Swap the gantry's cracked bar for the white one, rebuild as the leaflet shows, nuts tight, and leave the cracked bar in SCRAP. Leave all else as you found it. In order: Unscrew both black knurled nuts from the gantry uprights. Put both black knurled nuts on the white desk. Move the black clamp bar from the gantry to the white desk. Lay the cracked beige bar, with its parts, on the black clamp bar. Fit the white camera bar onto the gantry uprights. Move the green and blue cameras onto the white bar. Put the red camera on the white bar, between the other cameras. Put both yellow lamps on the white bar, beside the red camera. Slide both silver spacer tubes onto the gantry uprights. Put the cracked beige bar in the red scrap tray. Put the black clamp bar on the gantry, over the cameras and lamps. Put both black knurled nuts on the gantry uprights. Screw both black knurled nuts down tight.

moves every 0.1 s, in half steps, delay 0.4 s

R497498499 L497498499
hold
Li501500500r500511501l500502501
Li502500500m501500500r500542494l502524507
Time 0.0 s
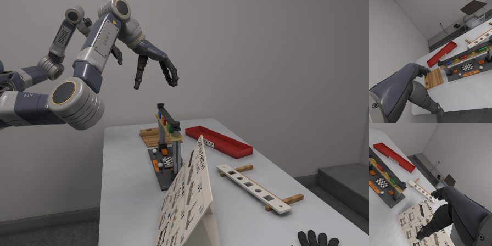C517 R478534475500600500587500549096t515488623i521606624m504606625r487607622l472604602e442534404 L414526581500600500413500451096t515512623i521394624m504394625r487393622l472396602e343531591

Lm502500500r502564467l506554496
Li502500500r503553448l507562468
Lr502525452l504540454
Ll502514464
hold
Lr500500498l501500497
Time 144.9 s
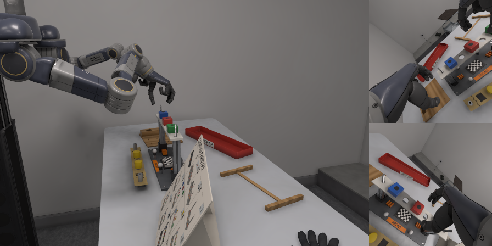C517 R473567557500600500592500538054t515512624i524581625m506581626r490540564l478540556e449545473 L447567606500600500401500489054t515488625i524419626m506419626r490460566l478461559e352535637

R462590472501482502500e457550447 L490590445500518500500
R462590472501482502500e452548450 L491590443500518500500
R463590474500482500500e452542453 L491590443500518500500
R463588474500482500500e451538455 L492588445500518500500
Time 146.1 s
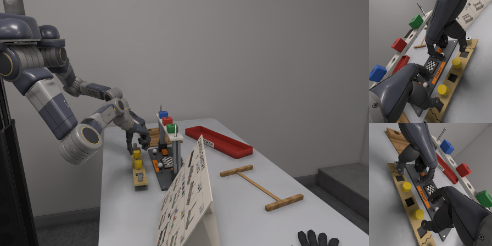C517 R449616540500600500567500574054t515512624i524581625m506581626r490540566l479539560e426572441 L443616569500600500405500532054t515488625i524419626m506419626r490460566l478461559e356559625

hold
hold
R500498500
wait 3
R497518499t500505500i500495500m500495500 L496518498t500495500i500505500m500505500
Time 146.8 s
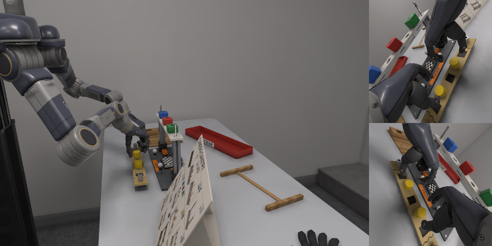C517 R449618539500600500567500575054t515512624i524581625m506581626r490540566l479539560e425572441 L443618568500600500406500533054t515488625i524419626m506419626r490460566l478461559e356560624

R496538498 L494538499502500499500
R496548498t500505500i500495500m500495500 L494546499t500495500i500505500m500506500
R497544499t500504500i500495500m500495500 L494542499t500496500i500505500m500506500
R499532498t500504500i500495500m500495500 L497532499t500496500i500506500m500506500
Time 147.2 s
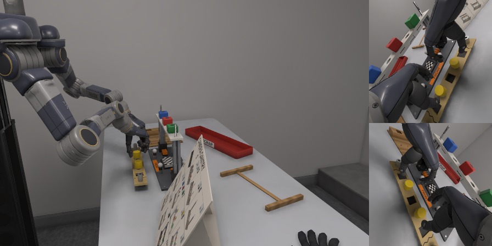C517 R449618539500600500567500575054t515512624i524581625m506581626r490540566l479539560e425572441 L443619568500600500406500533054t515488625i524419626m506419626r490460566l478461559e356560624

R499520498t500504500m500495500 L497522499t500496500i500506500m500506500
R499510498t500504500i500496500m500495500 Lt500496500i500506500m500506500
Rt500504500i500496500m500495500 Lt500496500i500506500m500506500
Rt500504500i500496500m500495500 Lt500495500i500506500m500506500
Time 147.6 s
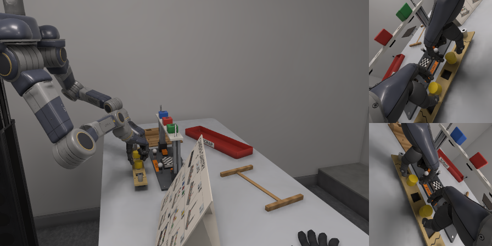C517 R448628539500600500567500575041t515518624i524574625m506574626r490540566l479539560e422575441 L442628568500600500406500533041t515482625i524426626m506426626r490460566l478461559e354563622

Rt500505500i500496500m500495500 Lt500495500i500506500m500503500
Rt499500500i500496500m500499500 L499500498t500496499i500502499m500502499
Rt500501499i499500500m500499499 Lt500490498i499504499m500504498r500500498l501499499
Rt500507498i499498499m500496498r500500499l500500499 Lt501485496i499506498m500507497r500500497l501500497
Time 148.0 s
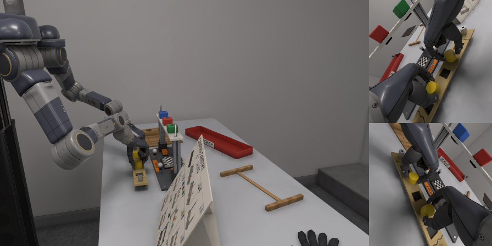C517 R448630539500600500567500575031t515523625i524569625m506568626r490540566l479539560e421575441 L442630568500600500406500533030t515478625i524433626m506433626r490460566l478461559e354564621

Rt501513497i499497499m500494498r500500497l500500498 Li499507498
Rt501512498i500496499l501500497 Lt501484496i499509497m499509497r500500497l501500497
R499496498i500495499r500500497 L497496499r500500497l501500497
R499480498m500494498r500500497l501501497e511490498 L497478499i499508498
